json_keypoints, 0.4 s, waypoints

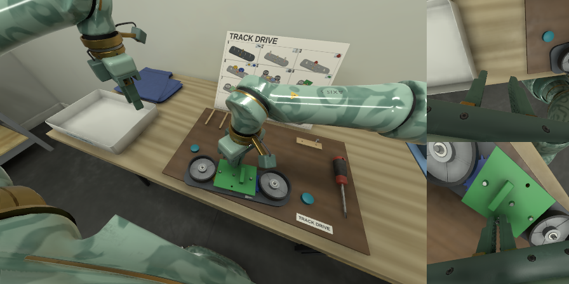R 403 44 62, 0 0 -100, -85 53 0, 7. L 408 352 191, 0 0 -100, -39 -92 0, 35. Base. Camera 177 28 425, 59 23 -78, 36 -93 0
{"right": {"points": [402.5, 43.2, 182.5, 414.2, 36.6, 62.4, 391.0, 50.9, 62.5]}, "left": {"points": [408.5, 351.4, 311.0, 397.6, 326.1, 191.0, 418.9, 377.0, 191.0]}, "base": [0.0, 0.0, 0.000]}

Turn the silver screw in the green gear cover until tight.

{"right": {"points": [401.5, 43.6, 183.4, 402.4, 34.3, 63.4, 401.3, 54.3, 63.5]}, "left": {"points": [408.2, 351.1, 311.1, 397.4, 325.9, 191.1, 418.7, 376.8, 191.2]}, "base": [-0.1, -0.1, 0.000]}
